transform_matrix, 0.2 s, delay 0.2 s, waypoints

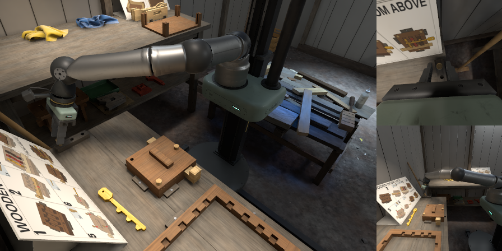R 757 -156 55, 35 -4 -93, -10 -100 0, 34. Base. Camera 911 508 622, -58 -49 -66, -68 73 6
matrix: 0.930 -0.097 0.355 0.757 -0.090 -0.995 -0.036 -0.156 0.357 0.001 -0.934 0.055; gripper: 0.034
base: 0.000 0.000 0.000

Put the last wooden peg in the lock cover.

matrix: 0.932 -0.090 0.351 0.760 -0.084 -0.996 -0.032 -0.156 0.352 0.000 -0.936 0.050; gripper: 0.033
base: 0.000 0.001 0.000
